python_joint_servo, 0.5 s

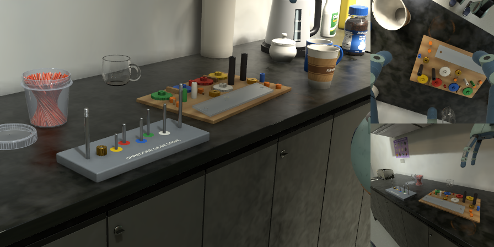R joints 18 13 100 3 60 -109, 435 -142 266, 0 0 -100, 0 100 0, 133, tips 0 -74 147, 64 37 147, -64 37 147. Torso joints 274. Base. Camera -505 1048 447, 69 -64 -34, -67 -74 3
arm.servo_j([0.319, 0.221, 1.745, 0.050, 1.046, -1.911])
arm.gripper.move(0.133)
arm.move_thumb(0.000, -0.074, 0.147)
arm.move_index(0.064, 0.037, 0.147)
arm.move_middle(-0.064, 0.037, 0.147)
torso.move(0.274)
base.move(0.000, 0.000, 0.000)

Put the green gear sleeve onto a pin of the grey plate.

arm.servo_j([0.161, 0.255, 1.784, 0.029, 0.965, -1.658])
arm.gripper.move(0.097)
arm.move_thumb(0.000, -0.061, 0.146)
arm.move_index(0.046, 0.026, 0.147)
arm.move_middle(-0.046, 0.026, 0.147)
